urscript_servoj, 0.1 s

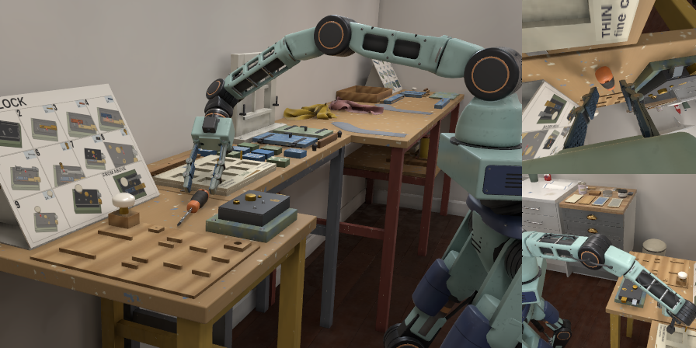R joints 31 75 4 48 41 80 55, 645 -122 45, 12 74 -66, -98 18 2, 49. Torso joints 387. Base. Camera 514 1278 429, -1 -97 -25, -100 0 4
servoj([0.5476, 1.3147, 0.0755, 0.8424, 0.7241, 1.4019, 0.9587])
rq_move(164)
set_torso([0.387])
set_base([0.000, 0.000, 0.0000])

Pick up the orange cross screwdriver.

servoj([0.5430, 1.3275, 0.0772, 0.8406, 0.7255, 1.3899, 0.9541])
